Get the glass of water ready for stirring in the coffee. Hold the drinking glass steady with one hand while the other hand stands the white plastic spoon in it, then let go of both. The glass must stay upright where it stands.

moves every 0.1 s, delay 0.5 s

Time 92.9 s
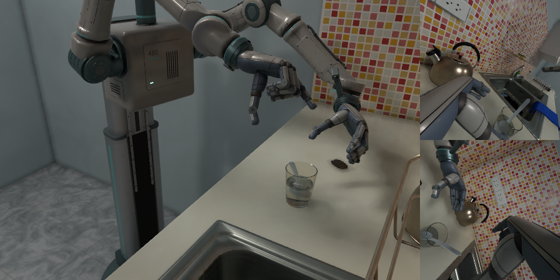C527 R541569417518580442595471489065t515490622i516603619m507536587r492531578l482532570e444500489 L573596437425539446442500581088t515504622i521401620m504401623r487401619l472402600e541534530

done
